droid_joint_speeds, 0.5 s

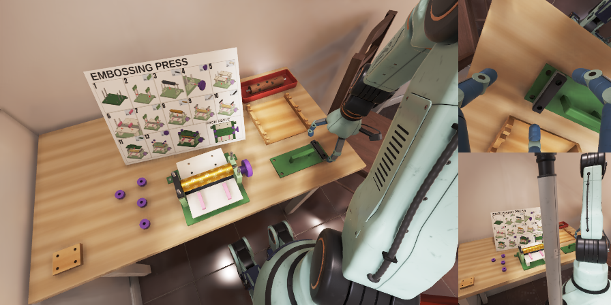R joints 42 17 124 14 31 -143, 267 -262 49, 0 0 -100, 0 100 0, 106, tips 0 -61 147, 53 31 147, -53 30 147. Torso joints 189. Base. Head -22 60. Camera 39 185 642, 46 -19 -87, -37 -93 0

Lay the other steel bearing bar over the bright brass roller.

[-0.02, 0.14, 0.02, 0.08, -0.16, -0.07, 0.44, 0.000, 0.026, 0.000, -0.025, -0.015, 0.000, 0.024, -0.015, 0.000, 0.000, 0.000, 0.000, 0.000, 0.00, 0.00]
